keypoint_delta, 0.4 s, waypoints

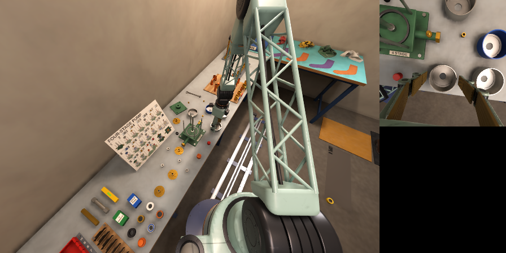R 217 916 664, 0 100 0, 55 0 84, 106. Base. Head -2 55. Camera 1761, 0 82 58, 100 0 0

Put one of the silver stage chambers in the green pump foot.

R500500500513500519487500480 B500500500
